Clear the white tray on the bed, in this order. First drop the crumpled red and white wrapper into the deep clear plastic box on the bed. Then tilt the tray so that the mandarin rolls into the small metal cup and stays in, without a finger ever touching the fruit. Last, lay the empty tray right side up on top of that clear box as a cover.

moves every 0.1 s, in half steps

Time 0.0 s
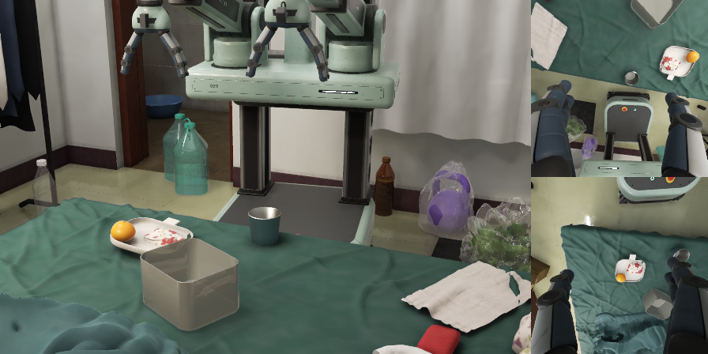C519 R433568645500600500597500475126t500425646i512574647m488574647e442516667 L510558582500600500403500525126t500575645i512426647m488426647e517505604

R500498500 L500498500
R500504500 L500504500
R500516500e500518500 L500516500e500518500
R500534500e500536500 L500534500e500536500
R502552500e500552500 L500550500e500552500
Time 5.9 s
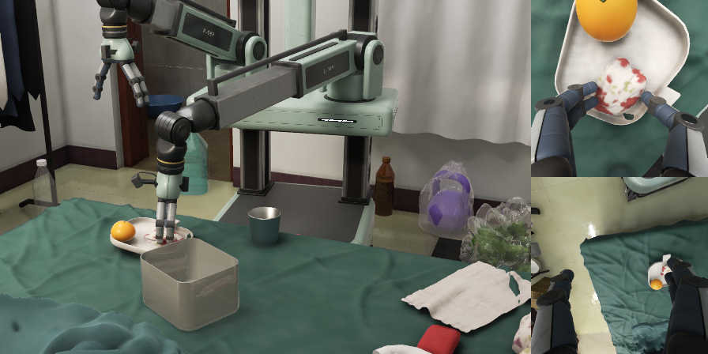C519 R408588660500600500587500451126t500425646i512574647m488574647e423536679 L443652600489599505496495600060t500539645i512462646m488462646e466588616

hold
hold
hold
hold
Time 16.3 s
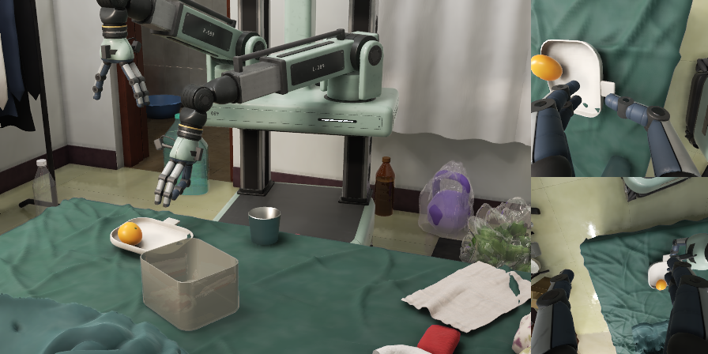C519 R408588660500600500587500451126t500425646i512574647m488574647e423536679 L445643627477595478534529590036t500490633i512436647m488436647e478582657

hold
hold
hold
L500506500
L500514500
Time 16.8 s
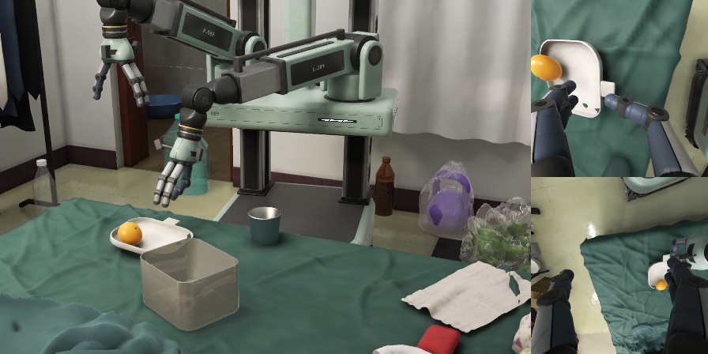C519 R408588660500600500587500451126t500425646i512574647m488574647e423536679 L445643627477595478534529590040t500489633i512432647m488432647e478582657

L500532500500500498500
L500546500
L500554500
L500552500
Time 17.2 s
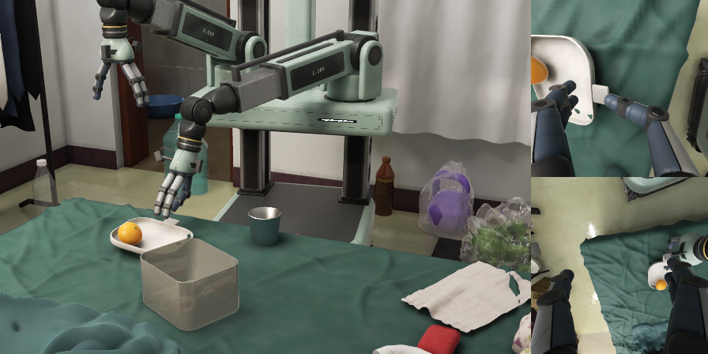C519 R408588660500600500587500451126t500425646i512574647m488574647e423536679 L444650627478595478534529590040t500489633i512432647m488432647e477588657

L500542498
L500528494
L499514492
L498504494
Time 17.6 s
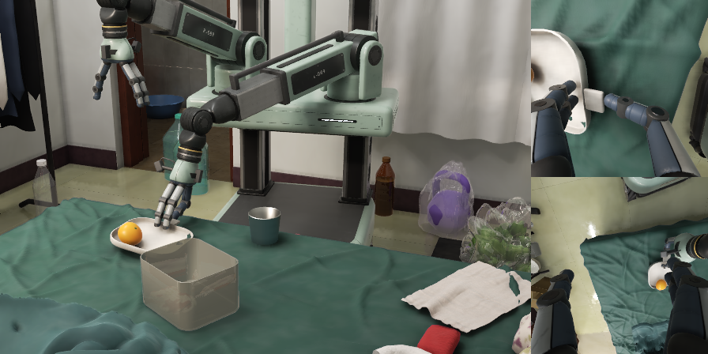C519 R408588660500600500587500451126t500425646i512574647m488574647e423536679 L444656627478595478534529590040t500489633i512432647m488432647e476593656

hold
L500498498
hold
hold
Lt500492491i500510501m500510501
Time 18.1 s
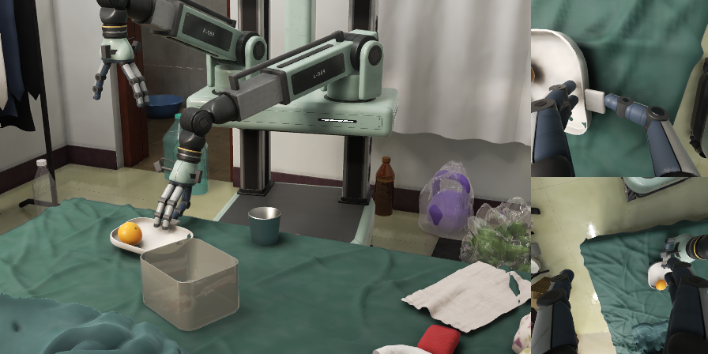C519 R408588660500600500587500451126t500425646i512574647m488574647e423536679 L444657626478595478534529590040t500489633i512432647m488432647e476593655

Li500523504m500523504
Lt500492490i500523503m500523503
Lt500495495i500522502m500522502
Lt500494496i500522501m500522501
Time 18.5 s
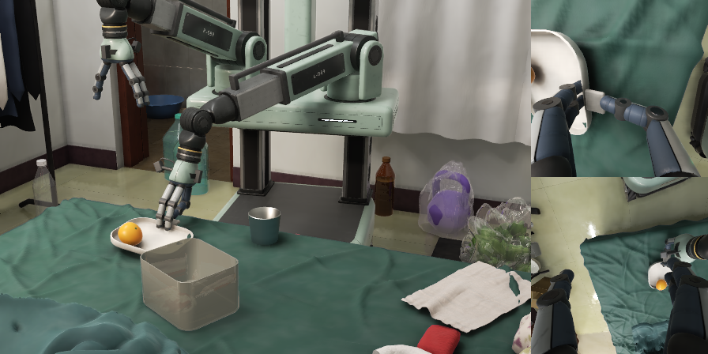C519 R408588660500600500587500451126t500425646i512574647m488574647e423536679 L444656626478595478534529590022t500485628i512446649m488446650e476593655

L500500500502500500500t500491495i500522500m500522500
Li500522500m500522500
L500498500t500487490
hold
